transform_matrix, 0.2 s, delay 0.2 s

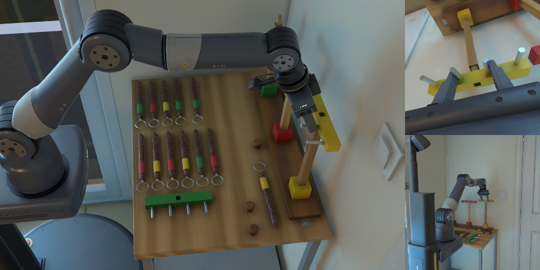R 743 -70 335, 42 0 -91, 0 100 0, 57. Base. Camera 412 -746 1078, 8 65 -75, 99 -11 1
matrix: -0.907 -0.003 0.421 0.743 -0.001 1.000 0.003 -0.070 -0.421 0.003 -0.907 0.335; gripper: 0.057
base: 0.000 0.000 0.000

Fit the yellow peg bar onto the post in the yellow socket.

matrix: -0.906 -0.003 0.423 0.742 -0.001 1.000 0.003 -0.070 -0.423 0.003 -0.906 0.334; gripper: 0.047
